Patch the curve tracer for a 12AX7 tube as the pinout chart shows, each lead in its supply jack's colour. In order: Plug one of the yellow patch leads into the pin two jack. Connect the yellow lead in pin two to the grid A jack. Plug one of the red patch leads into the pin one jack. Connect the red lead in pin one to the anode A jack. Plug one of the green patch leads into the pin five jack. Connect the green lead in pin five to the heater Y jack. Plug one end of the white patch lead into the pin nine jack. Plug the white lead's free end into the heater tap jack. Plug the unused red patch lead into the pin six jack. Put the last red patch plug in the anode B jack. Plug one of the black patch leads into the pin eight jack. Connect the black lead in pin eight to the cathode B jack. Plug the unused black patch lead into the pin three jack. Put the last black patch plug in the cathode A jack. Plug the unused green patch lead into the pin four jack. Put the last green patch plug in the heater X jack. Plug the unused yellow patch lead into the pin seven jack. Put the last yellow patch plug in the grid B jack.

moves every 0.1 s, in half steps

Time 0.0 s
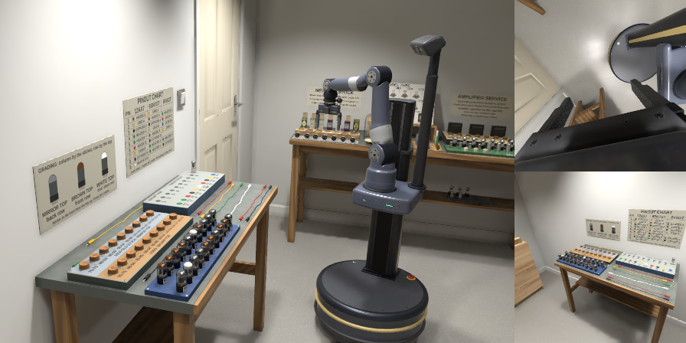C518 R601637896500600499586500449110e646558828

R501500498
B501501499
B505503495
B510506489
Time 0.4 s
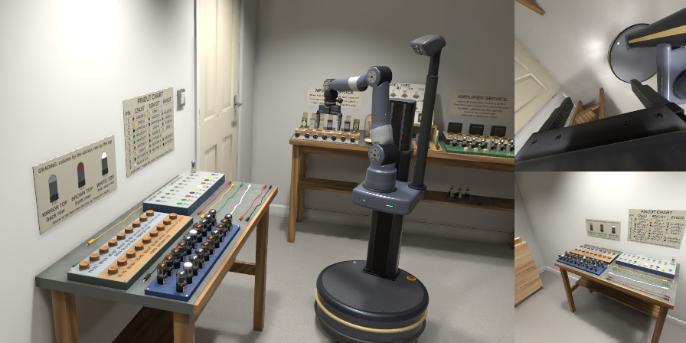C518 R602637895500600499586500448110e646558827

B515509484
R499498497 B520512479
B525515474
B529518469
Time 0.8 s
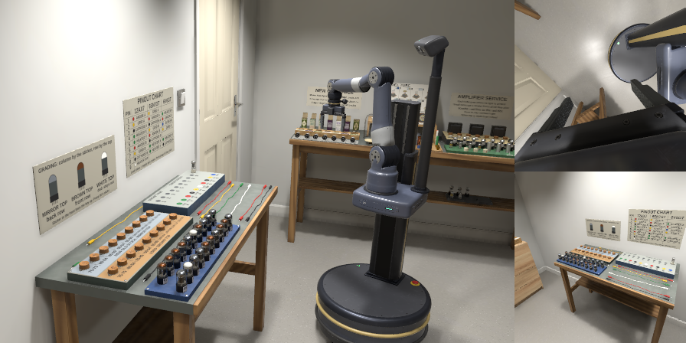C518 R606637888500600499582500443110e646558819

B533520465
B538522461
B542525456
B546527452
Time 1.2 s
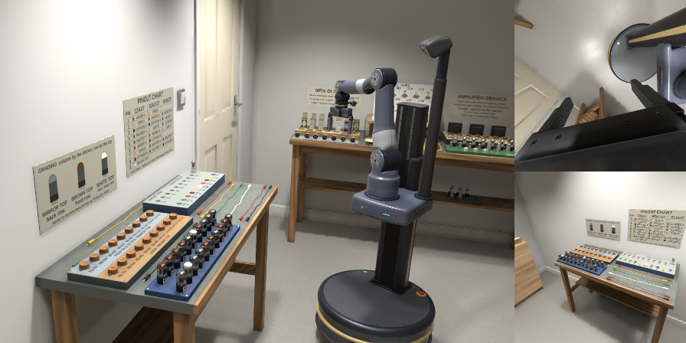C518 R614637875500600499574500433110e645558802

B549528449
B552530445
B555531442
B557532441
